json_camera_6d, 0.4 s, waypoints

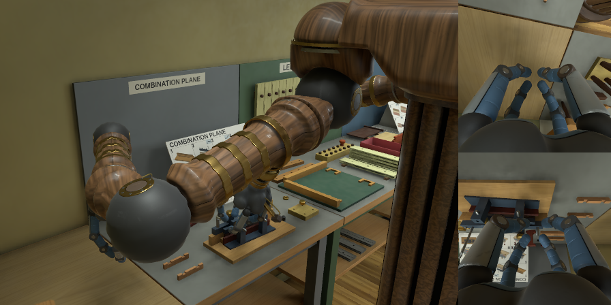R 16 205 1248, -34 69 63, -94 -32 -15, 34, tips 0 -27 179, 31 3 180, 0 27 179, -27 0 179. L -260 238 999, -1 94 34, 99 -4 13, 25, tips 0 22 179, 23 0 179, 0 -23 179, -22 0 179. Base. Camera 728, 1 -94 -33
{"right": {"position": [0.016, 0.205, 1.248], "rotation": [-0.096, 0.646, -0.758, -0.936, -0.318, -0.152], "gripper": 0.034, "thumb": [0.000, -0.027, 0.179], "index": [0.031, 0.003, 0.180], "middle": [0.000, 0.027, 0.179], "ring": [-0.027, 0.000, 0.179]}, "left": {"position": [-0.260, 0.238, 0.999], "rotation": [-0.135, -0.333, 0.933, 0.991, -0.039, 0.130], "gripper": 0.025, "thumb": [0.000, 0.022, 0.179], "index": [0.023, 0.000, 0.179], "middle": [0.000, -0.023, 0.179], "ring": [-0.022, 0.000, 0.179]}, "base": [0.000, 0.000, 0.000]}

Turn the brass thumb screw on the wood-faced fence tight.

{"right": {"position": [0.045, 0.198, 1.274], "rotation": [-0.079, 0.598, -0.798, -0.952, -0.283, -0.118], "gripper": 0.034, "thumb": [0.000, -0.027, 0.178], "index": [0.027, 0.000, 0.178], "middle": [0.000, 0.026, 0.179], "ring": [-0.027, 0.000, 0.179]}, "left": {"position": [-0.256, 0.234, 1.000], "rotation": [-0.135, -0.333, 0.933, 0.991, -0.037, 0.130], "gripper": 0.025, "thumb": [0.000, 0.022, 0.179], "index": [0.023, 0.000, 0.179], "middle": [0.000, -0.022, 0.179], "ring": [-0.022, 0.000, 0.179]}, "base": [0.000, 0.000, -0.001]}
